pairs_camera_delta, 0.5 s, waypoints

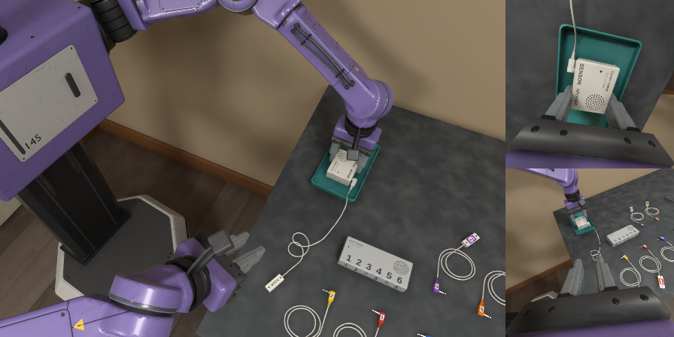R -7 128 599, 58 -15 80, 71 58 -40, 25. L 233 -20 924, 0 58 82, -87 -40 28, 60. Camera 762, 1 -58 -82

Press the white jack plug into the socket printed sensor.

R: position x=+0 y=+0 z=+0 rotation rx=-0.4 ry=+0.2 rz=-0.6 | L: position x=+1 y=-5 z=-2 rotation rx=+0.0 ry=+0.0 rz=-0.1 grip=+12
